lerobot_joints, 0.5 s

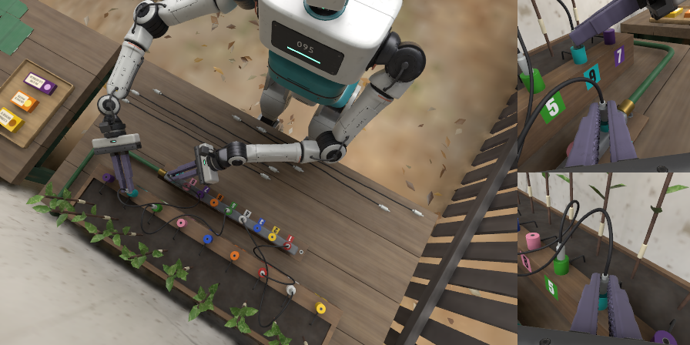R joints 60 55 -67 67 -49 32 -64, 701 -312 137, 71 56 -41, 62 -78 0, 11. L joints 42 -7 -58 69 -162 33 15, 592 -231 71, 60 -68 -42, -75 -67 1, 11. Torso joints 334. Base. Camera 632 154 1040, -20 -13 -97, -50 86 -2
{"right_j1.pos": 60.4, "right_j2.pos": 55.3, "right_j3.pos": -66.6, "right_j4.pos": 67.0, "right_j5.pos": -48.8, "right_j6.pos": 32.3, "right_j7.pos": -64.2, "right_grip.pos": 9, "left_j1.pos": 41.7, "left_j2.pos": -6.7, "left_j3.pos": -57.7, "left_j4.pos": 69.0, "left_j5.pos": -162.0, "left_j6.pos": 33.4, "left_j7.pos": 14.9, "left_grip.pos": 9, "t1.pos": 333.9, "forward.pos": 0.0, "left.pos": 0.0, "turn_left.pos": 0.0}

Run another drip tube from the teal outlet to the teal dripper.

{"right_j1.pos": 60.7, "right_j2.pos": 55.5, "right_j3.pos": -66.8, "right_j4.pos": 67.2, "right_j5.pos": -48.9, "right_j6.pos": 32.4, "right_j7.pos": -63.7, "right_grip.pos": 21, "left_j1.pos": 41.7, "left_j2.pos": -6.7, "left_j3.pos": -57.7, "left_j4.pos": 68.7, "left_j5.pos": -162.1, "left_j6.pos": 32.9, "left_j7.pos": 14.8, "left_grip.pos": 21, "t1.pos": 335.1, "forward.pos": 0.0, "left.pos": 0.0, "turn_left.pos": 0.0}
